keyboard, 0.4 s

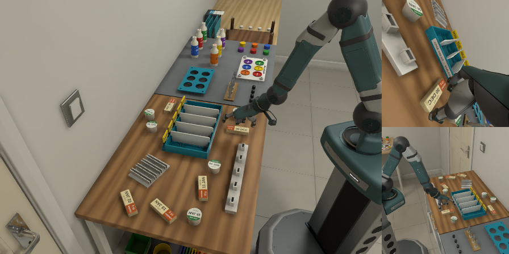R 212 816 958, 8 94 34, -99 4 13, 66, tips 16 3 125, 21 42 64, 4 126 121. Base. Camera 866, -1 65 76, 100 1 0

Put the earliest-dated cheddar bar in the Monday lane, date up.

> a1 f24 e1 x1
